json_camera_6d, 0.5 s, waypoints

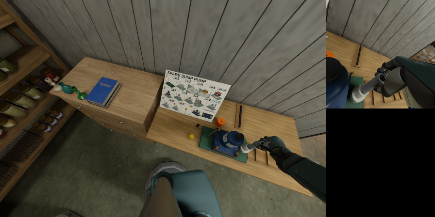R 522 195 581, 5 41 91, 80 -57 21, 18, tips 14 30 124, 27 63 125, 7 63 125. Base. Head 83 62. Camera 1636, 0 -47 -88
{"arm": {"position": [0.522, 0.195, 0.581], "rotation": [-0.601, -0.716, 0.356, 0.798, -0.566, 0.207], "gripper": 0.018, "thumb": [0.014, 0.030, 0.124], "index": [0.027, 0.063, 0.125], "middle": [0.007, 0.063, 0.125]}, "base": [0.000, 0.000, 0.000], "head": [1.451, 1.081]}

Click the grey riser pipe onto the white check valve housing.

{"arm": {"position": [0.521, 0.205, 0.598], "rotation": [-0.600, -0.715, 0.358, 0.799, -0.563, 0.213], "gripper": 0.003, "thumb": [0.020, 0.070, 0.103], "index": [0.020, 0.042, 0.117], "middle": [0.005, 0.043, 0.116]}, "base": [0.000, 0.000, 0.000], "head": [1.450, 1.081]}
